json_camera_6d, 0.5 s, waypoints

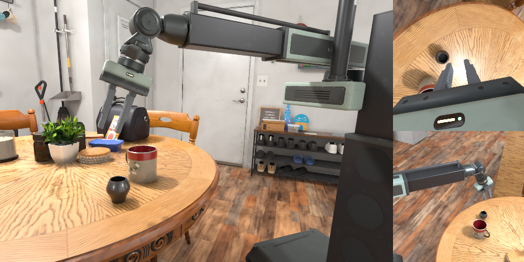R -209 -13 562, -33 94 2, -82 -28 -49, 29. Camera 300, 3 -98 -19
{"arm": {"position": [-0.209, -0.013, 0.562], "rotation": [0.458, 0.181, -0.870, -0.824, -0.282, -0.492], "gripper": 0.029}}

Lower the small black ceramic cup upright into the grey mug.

{"arm": {"position": [-0.212, 0.091, 0.582], "rotation": [0.458, 0.181, -0.870, -0.819, -0.296, -0.492], "gripper": 0.029}}
